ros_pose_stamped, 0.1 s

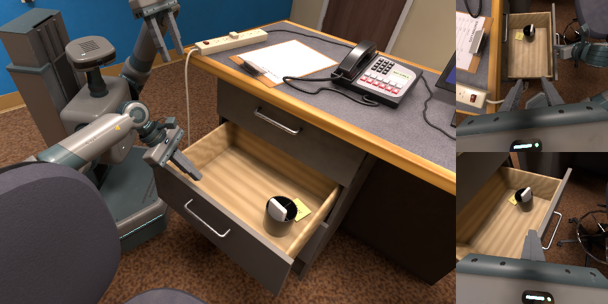R 511 -354 241, 62 -1 -78, -25 -95 -19, 0. L 399 -117 502, 35 -18 -92, -45 -89 1, 50. Camera 646 -923 908, -6 72 -69, 99 12 5
right_pose: {position: {x: 0.5108, y: -0.3536, z: 0.2412}, orientation: {x: -0.933, y: 0.149, z: -0.326, w: 0.048}}
right_gripper: {position: 0.0000}
left_pose: {position: {x: 0.3988, y: -0.1166, z: 0.5016}, orientation: {x: 0.953, y: -0.226, z: 0.196, w: 0.049}}
left_gripper: {position: 0.0504}

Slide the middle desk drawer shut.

right_pose: {position: {x: 0.4443, y: -0.3750, z: 0.2506}, orientation: {x: -0.944, y: 0.164, z: -0.274, w: 0.081}}
left_pose: {position: {x: 0.3988, y: -0.1165, z: 0.5016}, orientation: {x: 0.953, y: -0.226, z: 0.196, w: 0.049}}
